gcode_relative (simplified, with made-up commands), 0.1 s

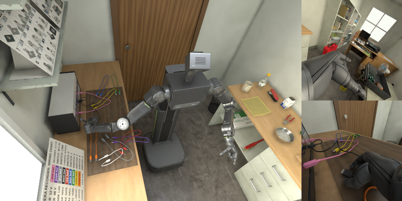R -125 -697 17, -55 -40 -73, -58 81 0, 21, tips 12 16 104, 12 63 106, 5 37 62, -8 34 55, -18 33 50. L 501 180 201, 56 -74 -37, -76 -64 11, 61, tips 13 11 103, 13 -88 104, 5 -37 62, -8 -34 56, -18 -32 50. Base. Camera 787 -510 1282, -61 22 -76, 25 97 8

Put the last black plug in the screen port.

T1 G91 G1 X0.0 Y0.0 Z0.0 A0.0 B0.0 C0.0 S20.6
T2 G91 G1 X0.0 Y0.0 Z0.0 A0.0 B0.0 C0.0 S60.5
